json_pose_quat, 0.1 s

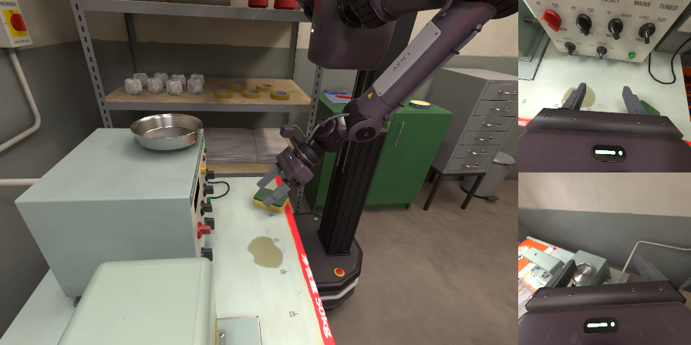R 488 72 632, 75 53 -40, 54 -84 -11, 110. L 337 409 128, 69 6 -72, 7 -100 -2, 68. Camera 427 937 503, -12 -85 -51, -99 11 5
{"right": {"position": [0.488, 0.072, 0.632], "rotation": [0.197, -0.809, -0.207, -0.514], "gripper": 0.110}, "left": {"position": [0.337, 0.409, 0.128], "rotation": [0.024, -0.927, -0.027, -0.373], "gripper": 0.068}}

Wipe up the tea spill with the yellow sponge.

{"right": {"position": [0.488, 0.071, 0.632]}, "left": {"position": [0.320, 0.383, 0.124], "rotation": [0.017, -0.945, 0.032, -0.326], "gripper": 0.074}}
